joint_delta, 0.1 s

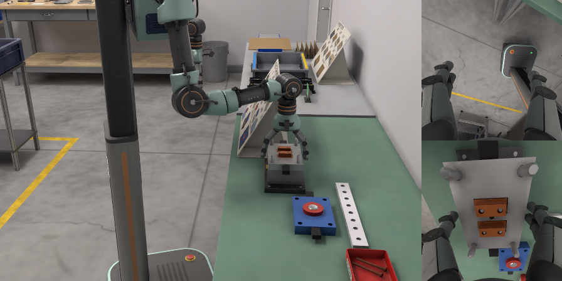R joints -3 14 102 15 -98 22, 400 -308 87, 0 0 -100, 94 -33 0, 121, tips 0 -70 145, 12 68 146, -12 68 146. L joints -43 72 130 49 -68 131, 254 370 154, 0 0 -100, 0 -100 0, 126, tips 0 75 145, 12 -74 147, -12 -74 147. Torso joints 919. Base. Camera -177 -1666 783, 21 89 -40, 97 -24 -2

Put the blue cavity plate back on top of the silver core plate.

R500502509502490503499t500500500i500500500m500500500 L500500500501500500500 B500500500
